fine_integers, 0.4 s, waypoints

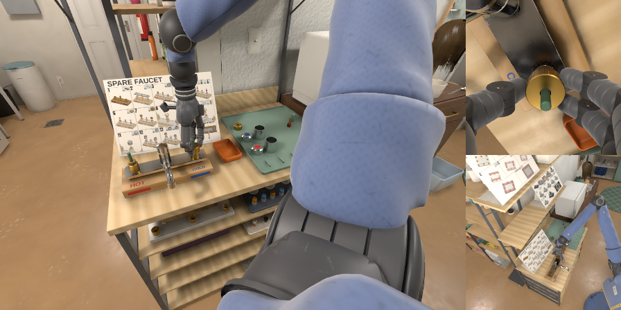R 546 -492 107, 0 0 -100, 43 -90 0, 31, tips 0 -28 176, 15 26 178, -15 26 178. Base. Head -56 37. Camera 102 -80 520, 44 -66 -61, -83 -56 0
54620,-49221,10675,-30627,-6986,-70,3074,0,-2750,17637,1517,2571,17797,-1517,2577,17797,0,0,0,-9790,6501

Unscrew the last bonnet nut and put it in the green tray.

54665,-49234,10720,-30317,-8180,-57,1634,0,-1382,17101,1517,1429,17464,-1517,1426,17459,15,64,2,-9784,6502
